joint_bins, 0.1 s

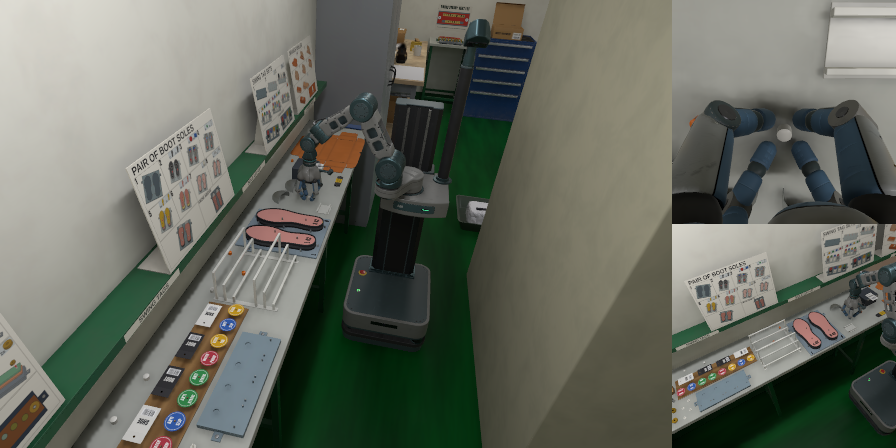R joints 29 67 23 114 0 43 -51, 169 -436 869, 0 0 -100, 71 -70 0, 32, tips 0 -25 158, 25 0 157, 0 25 158, -25 0 157. Torso joints 579. Base. Camera 1790 -31 1855, -81 -14 -56, -20 98 5

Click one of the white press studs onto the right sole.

128 128 128 128 128 128 128 50 128 128 128 128 128 128 128 128 128 128 128 128 128 128 128 128
